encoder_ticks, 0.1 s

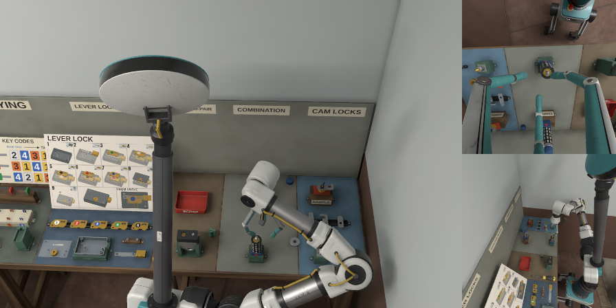R joints 157 61 -88 129 133 -107 7, 458 -232 158, 3 0 -100, 38 93 1, 57, tips 0 -35 199, 30 18 199, -30 18 199. Torso joints 108. Base. Camera -536 -409 1668, 64 18 -74, 23 -97 -3
3835,2747,1049,3512,3566,828,2122,57,0,-35,199,30,18,199,-30,18,199,108,0,0,2048

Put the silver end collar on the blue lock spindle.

3796,2788,1026,3452,3490,789,2075,58,0,-36,199,31,18,199,-31,18,199,107,0,0,2048
